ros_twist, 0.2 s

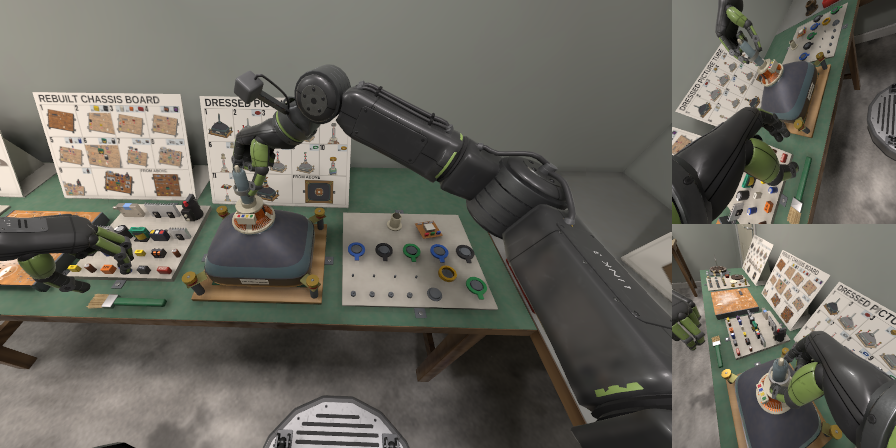R 470 187 230, -34 36 -87, 71 71 1, 19, tips 16 23 124, 15 69 125, 7 44 67, -10 42 60, -22 40 54. L 305 390 169, 1 1 -100, -70 71 0, 41, tips 15 -19 124, 24 -75 125, 7 -75 125, -10 -40 66, -22 -40 59. Base. Head 2 47. Camera 101 5 524, 68 2 -73, 3 -100 0

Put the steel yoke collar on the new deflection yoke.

right_twist: {linear: {x: 0.001, y: 0.001, z: -0.060}, angular: {x: 0.00, y: 0.00, z: 0.00}}
right_gripper: {position: 0.004}
right_thumb: {thumb_x: 0.000, thumb_y: 0.000, thumb_z: 0.000}
right_index: {index_x: 0.000, index_y: 0.000, index_z: 0.000}
right_middle: {middle_x: 0.000, middle_y: 0.000, middle_z: 0.000}
right_ring: {ring_x: 0.000, ring_y: 0.000, ring_z: 0.000}
right_little: {little_x: 0.000, little_y: 0.000, little_z: 0.000}
left_twist: {linear: {x: 0.000, y: 0.000, z: 0.000}, angular: {x: 0.00, y: 0.00, z: 0.00}}
left_gripper: {position: 0.041}
left_thumb: {thumb_x: 0.000, thumb_y: 0.000, thumb_z: 0.000}
left_index: {index_x: 0.000, index_y: 0.000, index_z: 0.000}
left_middle: {middle_x: 0.000, middle_y: 0.000, middle_z: 0.000}
left_ring: {ring_x: 0.000, ring_y: 0.000, ring_z: 0.000}
left_little: {little_x: 0.000, little_y: 0.000, little_z: 0.000}
cmd_vel: {linear: {x: 0.000, y: 0.000}, angular: {z: 0.00}}
head: {pan: 0.00, tilt: 0.00}
